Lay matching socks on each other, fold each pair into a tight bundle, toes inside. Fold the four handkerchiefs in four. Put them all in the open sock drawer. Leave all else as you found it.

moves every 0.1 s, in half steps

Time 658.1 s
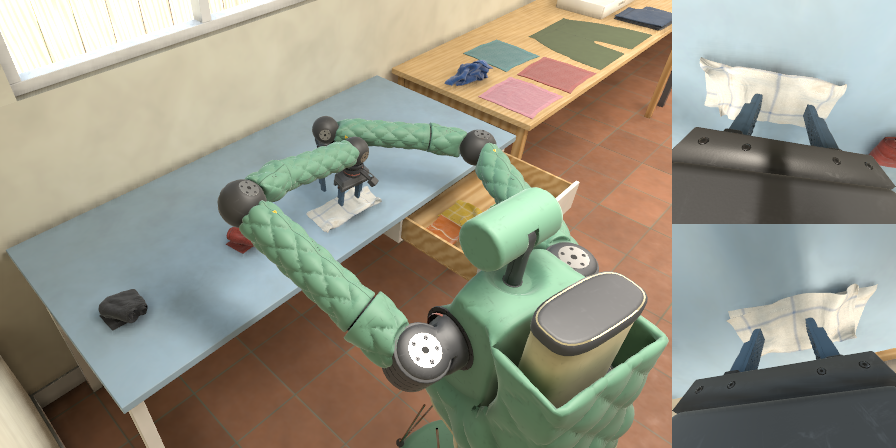C541 R491781631508599489579500561059e613735624 L506781612492599511421500439059e443697502

R506506501501500502500 L503504500
R510514500501502502500 L507514502501502502500
R517524502504504502500 L513526503504502502500
R521532504505504503500 L515534503505504503500
R521538504505504503500 L514538504505504503500
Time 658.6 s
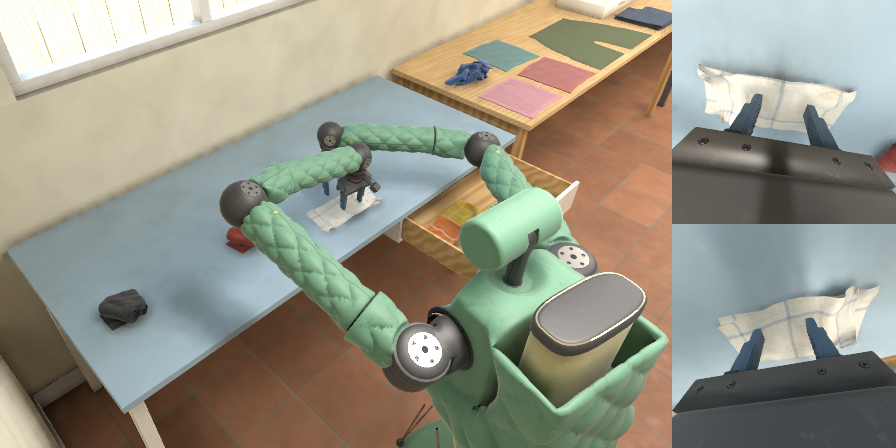C541 R495787632506600492581500559059e617738625 L508788613490599514420501441059e443699504

R520540502505504503500 L512538506505506503500e507524525
R513542500505504503500 L507540502505504503500e508520522
R506540501503504503500 L506538501504504502500e504526520
R502532499501502502500 L503534497501502502500
R500524500 L502524499
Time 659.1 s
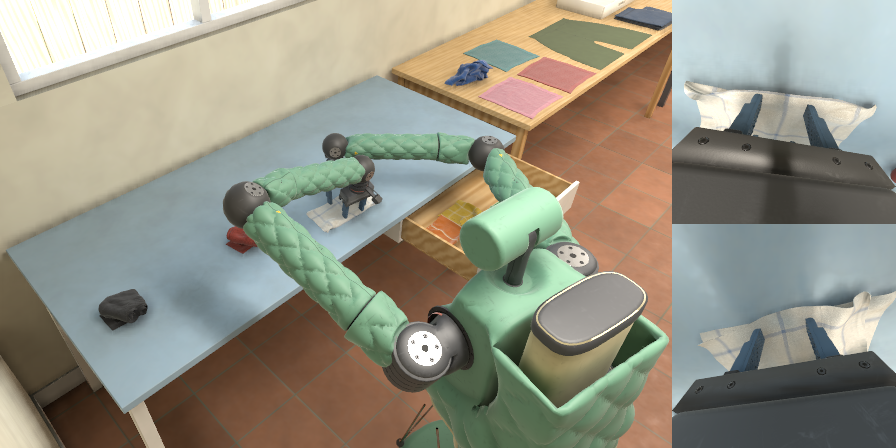C541 R497798632504600495582500557059e621743626 L510798614489598517418500443059e444702508

L500512497
R500500497
hold
hold
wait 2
R500502497 L500500500
